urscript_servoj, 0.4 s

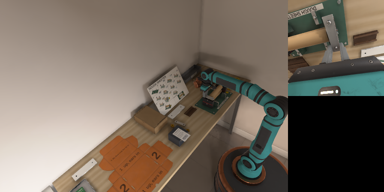R joints 32 -6 103 1 82 -12, 520 -285 123, 2 1 -100, 34 94 1, 23. Base. Camera 349 1047 1269, 39 -66 -64, -90 -41 -13
servoj([0.5635, -0.0989, 1.8027, 0.0177, 1.4264, -0.2166])
rq_move(201)
set_base([0.000, 0.000, 0.0000])

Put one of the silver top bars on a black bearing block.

servoj([0.5637, -0.0972, 1.8252, 0.0173, 1.4022, -0.2175])
rq_move(215)
